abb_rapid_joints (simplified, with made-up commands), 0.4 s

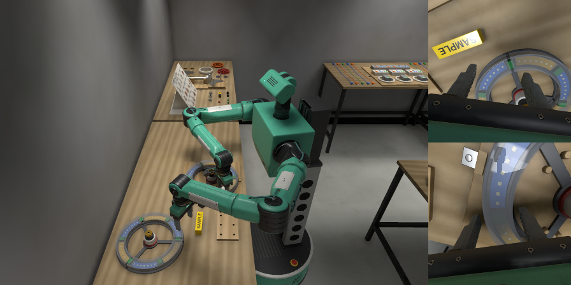R joints 89 3 -97 114 -94 84 92, 361 102 43, 0 0 -100, 33 -94 0, 62. L joints 114 56 -116 103 -79 81 1, 578 338 128, 0 0 -100, 66 75 0, 73. Torso joints 591. Base. Camera 577 1145 1104, -13 -80 -58, -99 17 -1
T_ROB_R: MoveAbsJ [89.0,2.9,-96.7,113.6,-93.8,84.2,91.7], v10, fine, tool0;
T_ROB_R: g_MoveTo 62.4;
T_ROB_L: MoveAbsJ [114.0,56.1,-116.1,103.0,-78.7,81.2,1.4], v10, fine, tool0;
T_ROB_L: g_MoveTo 72.9;
Set_torso [590.6];
Set_base [0.0,0.0,0.0];

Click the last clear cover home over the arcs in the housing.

T_ROB_R: MoveAbsJ [92.9,0.1,-91.4,113.6,-88.1,87.5,94.1], v150, fine, tool0;
T_ROB_L: MoveAbsJ [114.0,56.2,-116.1,103.0,-78.7,81.2,1.4], v10, fine, tool0;
Set_base [0.0,0.1,0.0];
